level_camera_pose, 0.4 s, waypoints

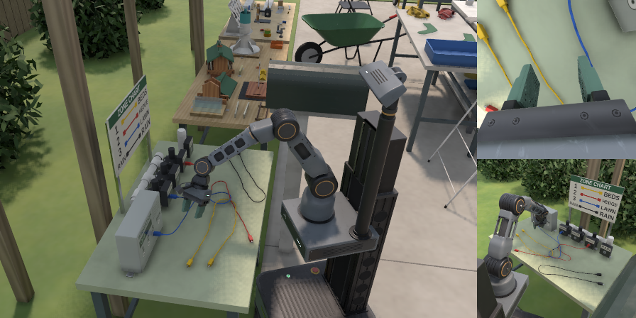R -161 1127 1298, -26 89 -37, -83 0 56, 54. Base. Camera 2061, 1 56 83, 100 -2 0
R460782575474589463417500556054 B500500500

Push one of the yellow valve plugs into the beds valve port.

R462791545485589457406500533054
